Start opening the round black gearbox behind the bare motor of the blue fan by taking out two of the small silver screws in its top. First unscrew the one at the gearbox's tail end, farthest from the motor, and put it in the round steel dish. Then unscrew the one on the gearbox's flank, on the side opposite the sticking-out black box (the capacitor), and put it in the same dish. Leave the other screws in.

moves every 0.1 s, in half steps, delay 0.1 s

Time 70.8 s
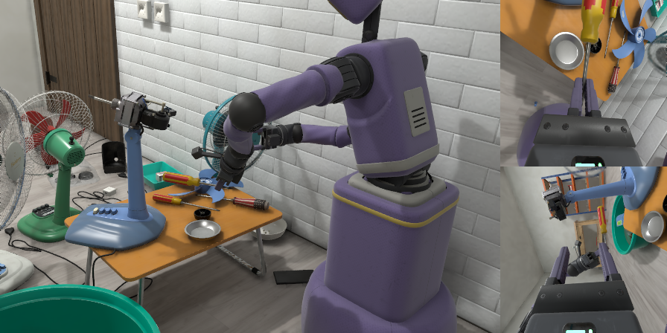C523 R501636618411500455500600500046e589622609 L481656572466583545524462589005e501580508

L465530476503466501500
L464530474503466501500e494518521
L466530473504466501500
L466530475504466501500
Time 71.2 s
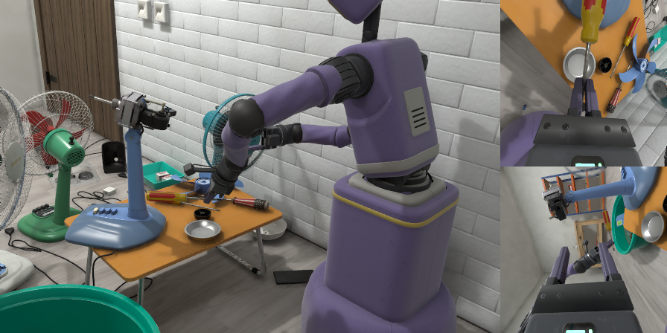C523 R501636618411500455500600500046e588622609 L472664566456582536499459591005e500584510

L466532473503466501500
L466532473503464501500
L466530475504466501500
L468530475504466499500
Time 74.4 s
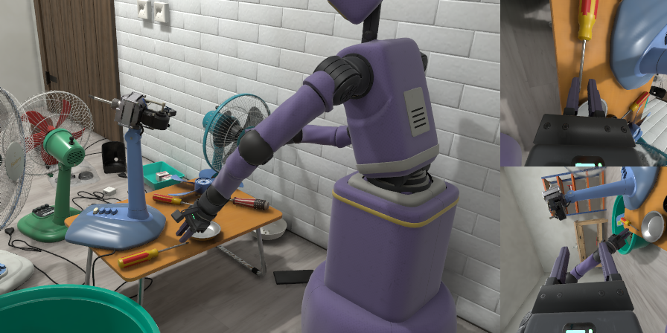C523 R501636618411500455500600500046e589622609 L457685555443581511450455573013e506603520

L508400518506480485500
L504398524504478482500
L502398525506478479500
L502398525506476481500
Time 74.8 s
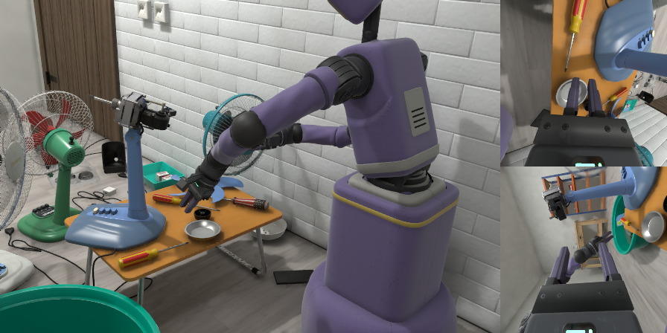C523 R501636618411500455500600500046e588622609 L459663558451587507436458564013e501590512

L501396523505478484500
L502396518505480484500
L503394514506482485500
L503394508505486490500
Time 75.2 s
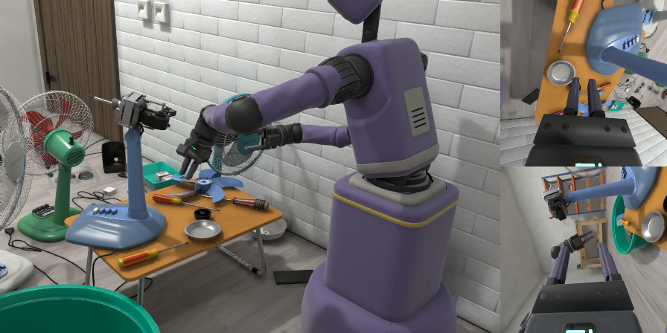C523 R501636618411500455500600500046e588622609 L459641563462592503421466551013e499582511

L503392503503490491500
L503392501501490491500
L503394501502490493500e487476519
L502396506502490493500e484474528
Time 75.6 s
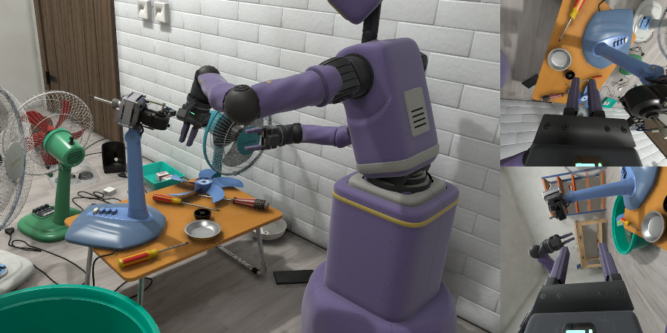C523 R501636618411500455500600500046e589622609 L460617564468595502414470542013e498576512

L497402511502492493500e482484542
L489422529503494495500
L482444548501494497500
L475466565
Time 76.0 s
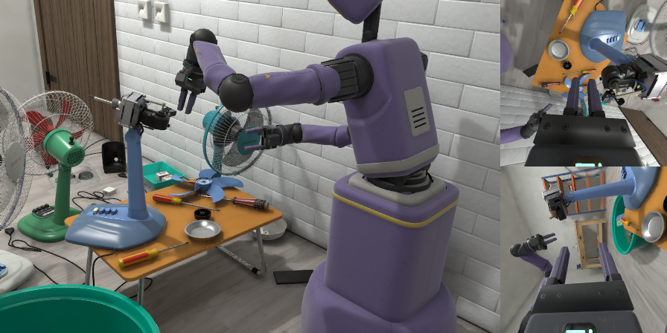C523 R501636618411500455500600500046e588622609 L458597567473596502411474537013e494572519

L472484573500500500500
L473500564
L478510547
L485522524
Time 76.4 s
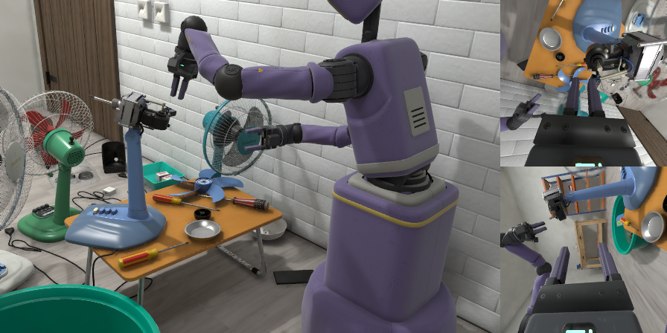C523 R501636618410500455500600500046e589622609 L452593582474597502410475536013e492570537

L491528509
L497518503
hold
hold
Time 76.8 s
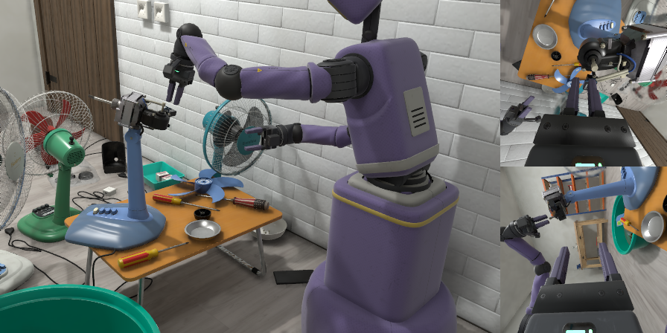C523 R501636618411500455500600500046e589622609 L449598585474596502410475536013e492572541

hold
hold
L502500499
hold
hold
L504498499
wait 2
L499512498
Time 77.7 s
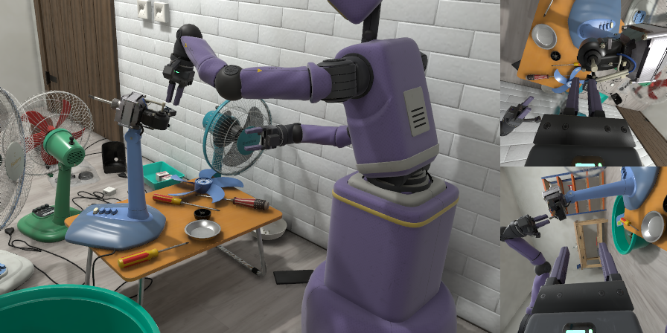C523 R501636618411500455500600500046e589622609 L449599585473596502410475536013e492572540

L494526496
L494528496502500499500
L497522499
L499518498
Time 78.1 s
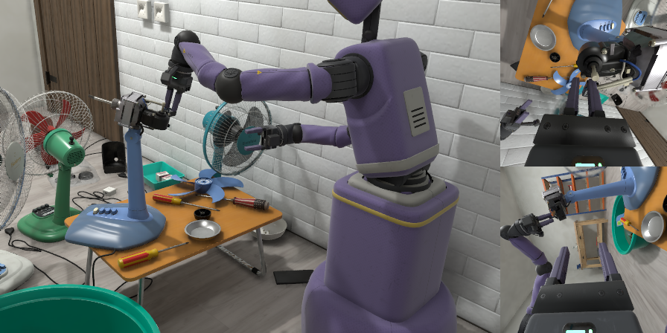C523 R501636618411500455500600500046e589622609 L447603585474596503410475535013e492574540

L500512500
L500506500
hold
hold
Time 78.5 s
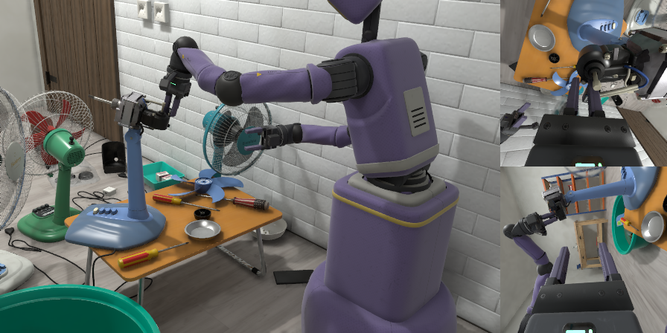C523 R501636618411500455500600500046e589622609 L446607585474596503410475535013e492575540

L504496499500500500487
hold
hold
hold
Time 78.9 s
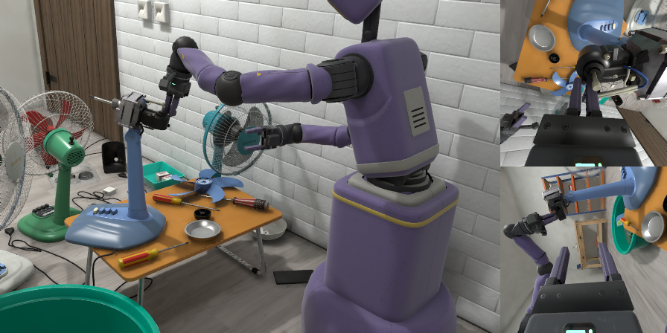C523 R501636618411500455500600500046e589622609 L446606585474597503410475535007e492575540

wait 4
L506492498
L508484499
L510478499
L512470498
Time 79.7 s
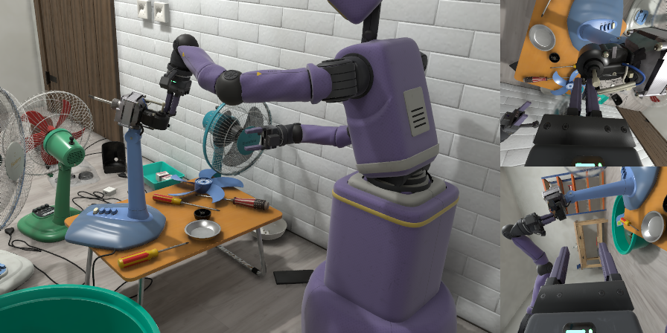C523 R501636618411500455500600500046e589622609 L447604585474597503410475535007e492575540

L514458497
L521454493e498480501
L535464471e498486469
L548484448501502502500
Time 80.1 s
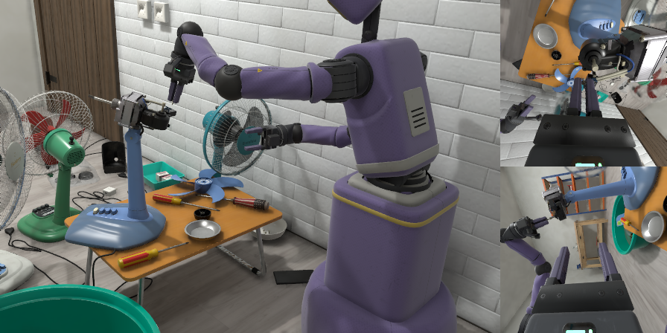C523 R501636618411500455500600500046e589622609 L450596583473596503410474535007e492571539

L554506435501506502500
L554526435498506501500
L541550453498506501500
L526572470500506500500
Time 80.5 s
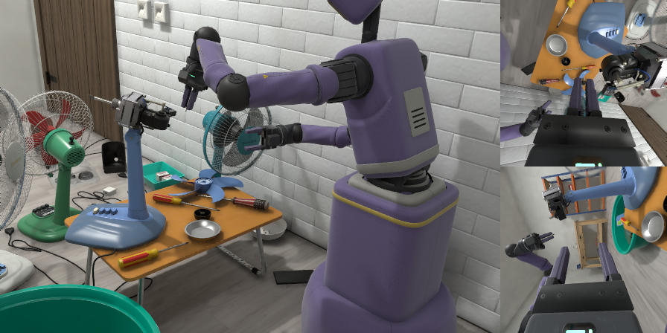C523 R501636618411500455500600500046e589622609 L461599570471596504412472539007e494573521

L512588485500508500500
L505596496501508502500
L504600499501508502500
L502600499501508504500
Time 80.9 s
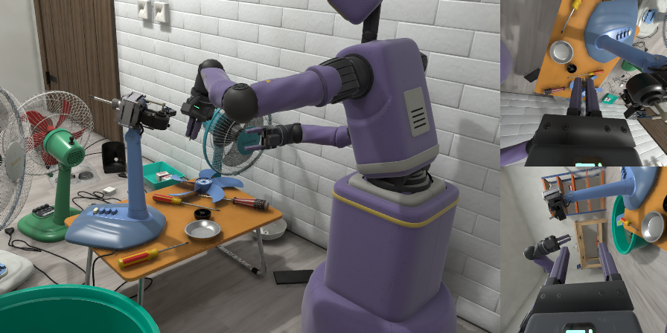C523 R501636618411500455500600500046e589622609 L463620568471595505415471544007e497576513

L503600501501508504500
L506600504501510504500
L511600509502512506500e502536518
L516598518502514506500
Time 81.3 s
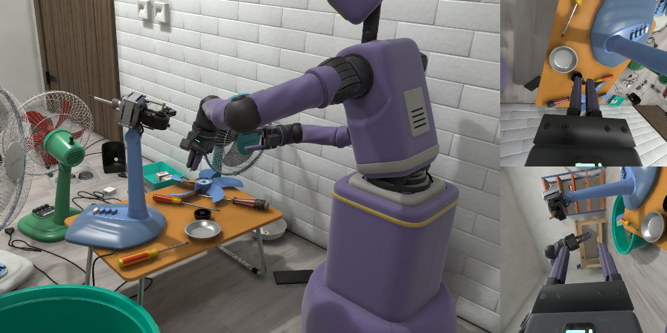C523 R501636618411500455500600500046e589622609 L463643568469595508419469549007e499583513

L521594525502516506500
L526594527503516508500
L526590527503516508500
L523584526500516506500
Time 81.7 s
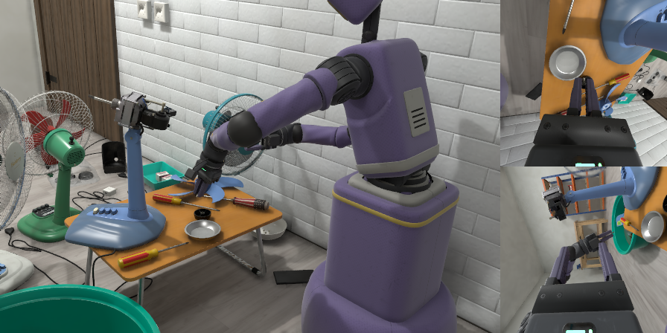C523 R501636618411500455500600500046e589622609 L468664574466593513426465558007e500593519

L522574522500514506500
L520564521502512506500
L516552518501510504500
L515540514501508504500e513522532
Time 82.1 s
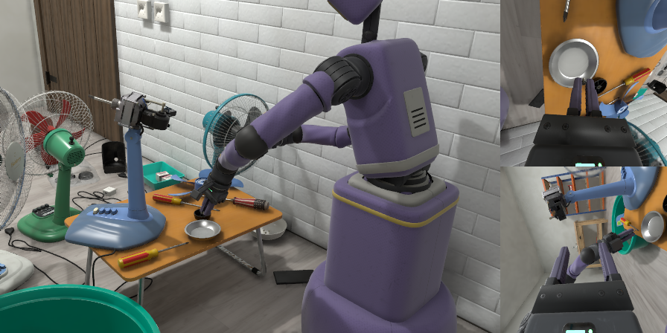C523 R501636618411500455500600500046e589622609 L472681578464592517434462565007e504603526

L509522508
hold
hold
hold
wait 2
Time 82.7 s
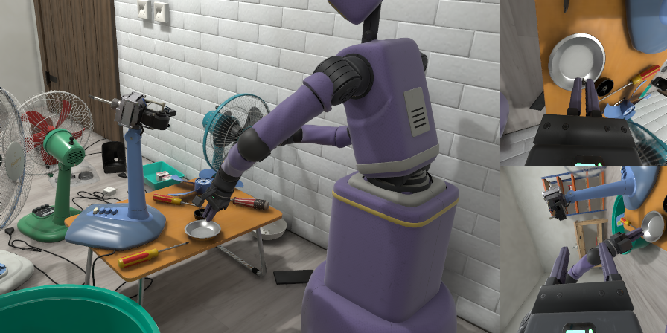C523 R501636618411500455500600500046e589622609 L473685580464591518436461566007e506606530

L500496500
hold
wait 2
L504514501500502500500
L504530501
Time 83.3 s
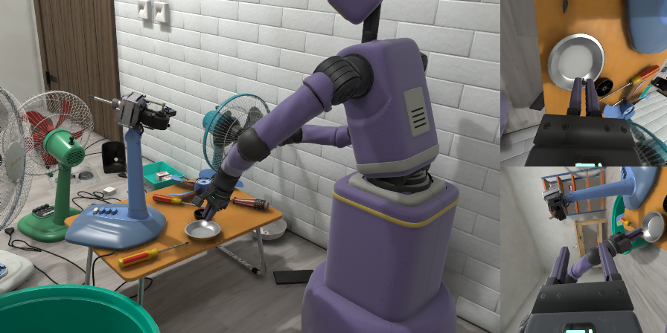C523 R501636618411500455500600500046e589622609 L473685580464591518436461566007e506606530

L504532501
L504528501501502502500
L504522501
L504514501
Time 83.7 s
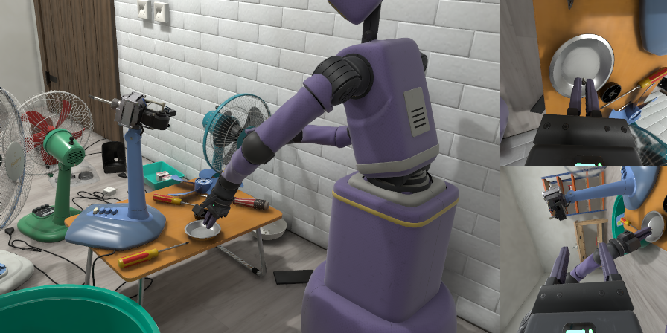C523 R501636618411500455500600500046e589622609 L473693580464591519437461567007e509610535

L504506501
L504500499498500501510
L504496499498500501506
L502496499500500500500
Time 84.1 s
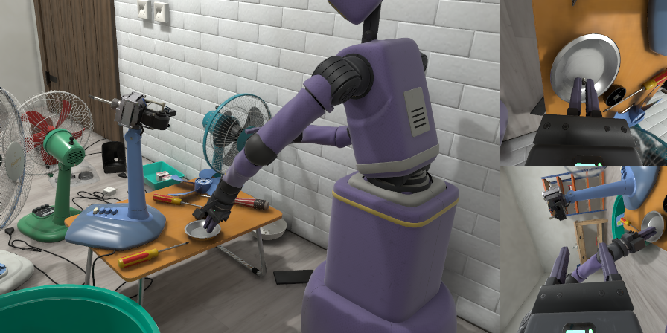C523 R501636618411500455500600500046e589622609 L473695581463591519437461568007e510612537

hold
hold
hold
hold
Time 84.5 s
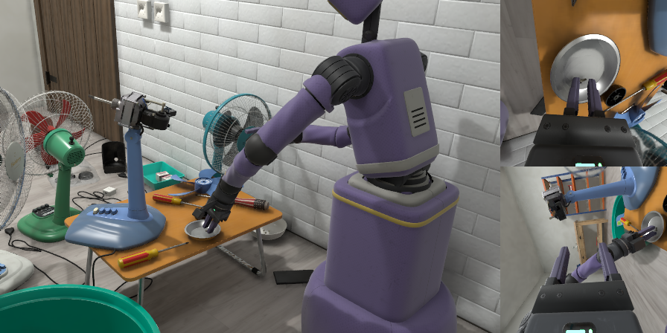C523 R501636618411500455500600500046e589622609 L473695581464591519437461568013e510612537

hold
L509470497
L516442492
L512422485499500498500
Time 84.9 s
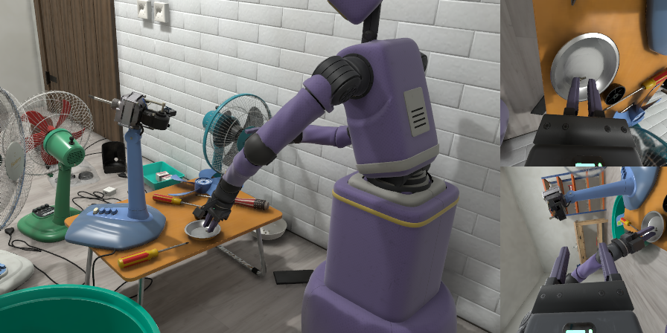C523 R501636618411500455500600500046e589622609 L474693580464591519437461568013e509610534

L504408480499498498500e468448449
L487402473497494497500
L470402468494492496500
L462402468494492494500
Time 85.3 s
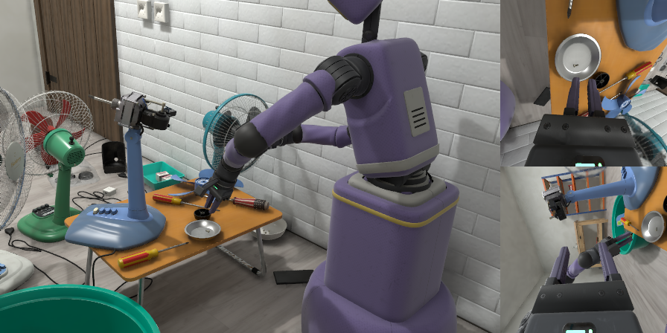C523 R501636618411500455500600500046e588622609 L474674576464592517435463567013e503599522

L459402467494492494500
L461402467496492493500
L464402468496492493500
L468398473494492496500
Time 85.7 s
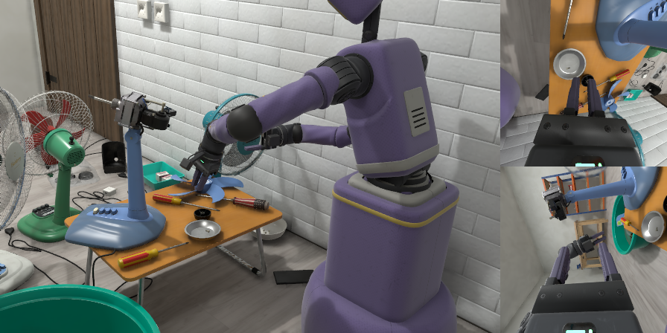C523 R501636618411500455500600500046e588622609 L465652569468594511430468564013e499587514

L476396479494494496500
L485394488497496497500
L494390494497496497500
L499388496497494497500
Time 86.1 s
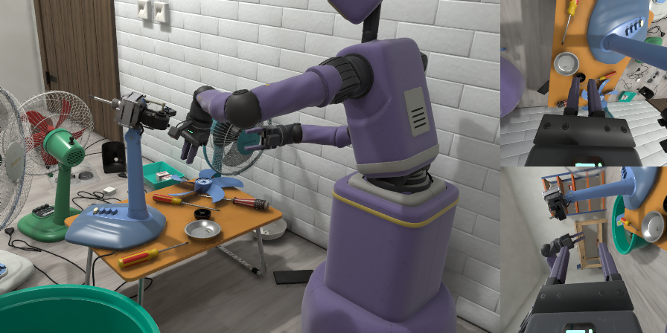C523 R501636618411500455500600500046e589622609 L460630564471595507426473562013e499578511

L501390497497496497500e489474516
L500390500497496497500e485478526
L497394503497496499500
L481412513497498499500
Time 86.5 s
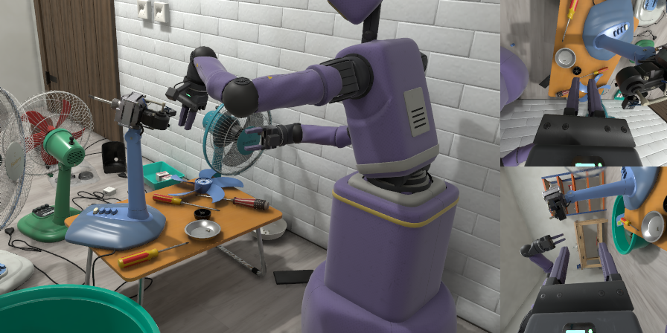C523 R501636618411500455500600500046e589622609 L459606564473596504424476560013e497573513

L464434525497498499500
L447460537
L437480544
L443496538
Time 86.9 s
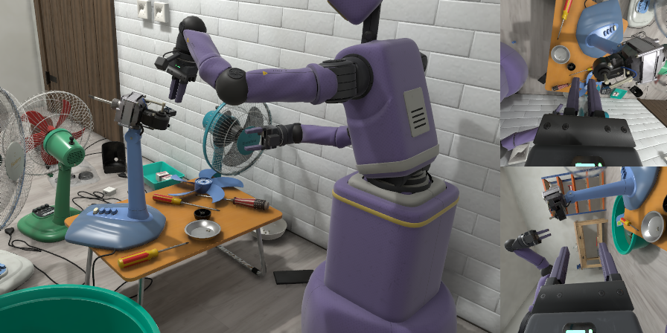C523 R501636618410500455500600500046e589622609 L451591569474597503422478559013e493570526

L454508528
L472522516
L487528506
L496518499
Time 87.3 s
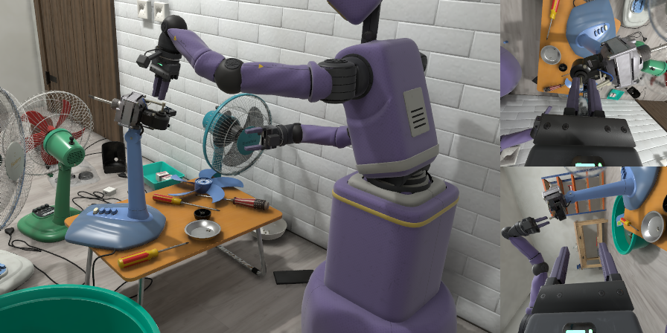C523 R501636618410500455500600500046e589622609 L440593576474597502422478559013e492568539

hold
hold
hold
hold
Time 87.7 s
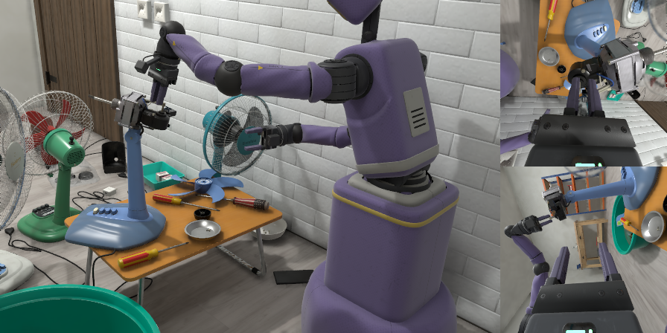C523 R501636618411500455500600500046e589622609 L439596576474596502422477559013e492569539

hold
L506500500
hold
hold
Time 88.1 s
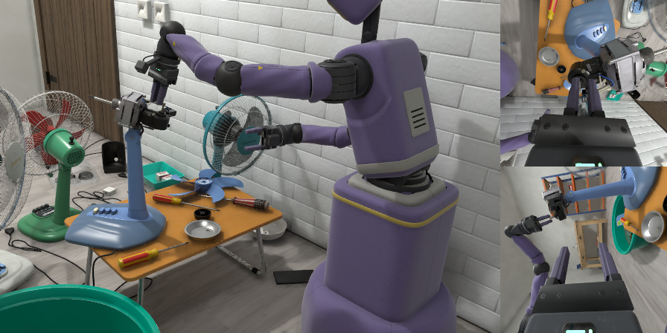C523 R501636618411500455500600500046e589622609 L439596576474596502422477559013e492569539

hold
hold
hold
L504502499498506501500
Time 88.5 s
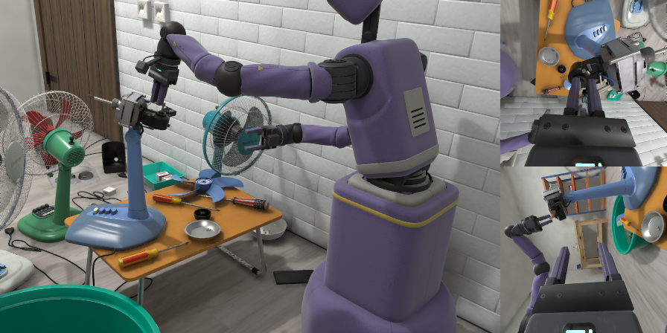C523 R501636618411500455500600500046e589622609 L439596576474596502422477559013e492569539

L502508499498512501500
L500510500496518499500
L500512500494520500500
L502512499494520502500
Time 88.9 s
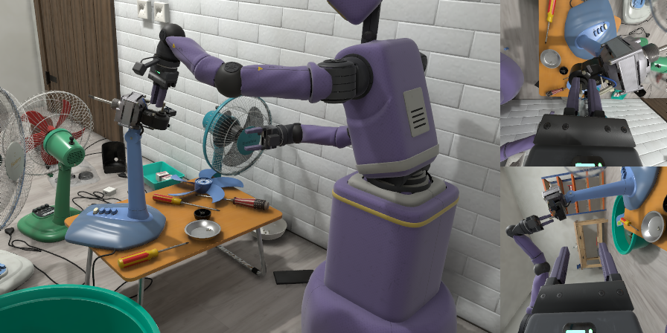C523 R501636618411500455500600500046e589622609 L439598576474597503428479566013e492569539

L501512497496518501500
L500512500498512501500
L500514500498508501500
L500514500
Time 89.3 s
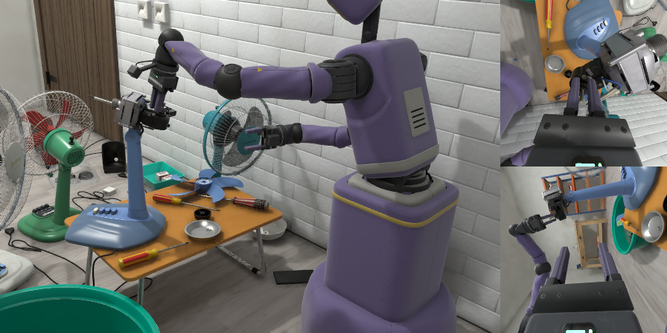C523 R501636618411500455500600500046e589622609 L438601576474596503437481575013e492571539

L500514500
L502508499
hold
L504498499500500500488
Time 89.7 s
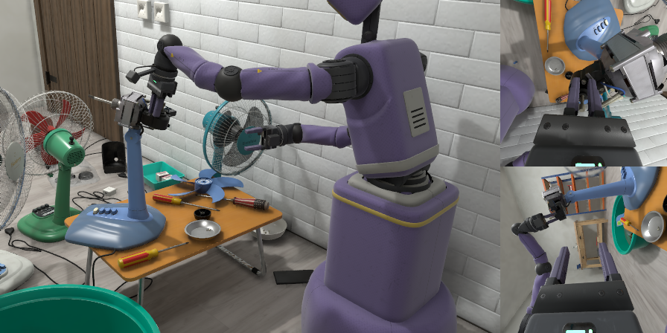C523 R501636618411500455500600500046e589622609 L437604576474596503438481576012e492572539

hold
hold
hold
hold
